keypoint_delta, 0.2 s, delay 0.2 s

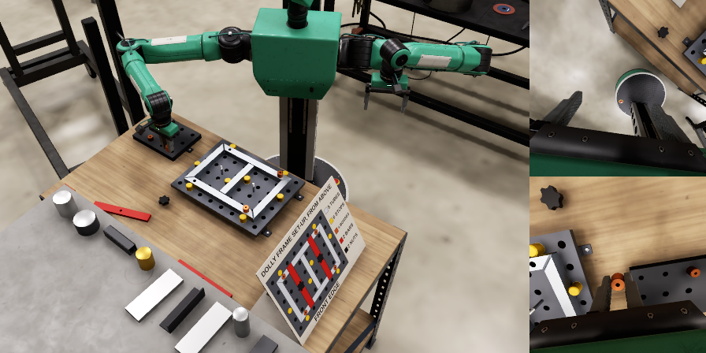R -398 1293 1351, 0 100 0, -80 0 60, 21. L 371 1080 1300, 0 100 0, -99 0 16, 110. Base. Camera 1411, -2 74 68, 100 3 0

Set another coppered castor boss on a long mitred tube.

R563500427484500510516501486 L500500500 B500500500
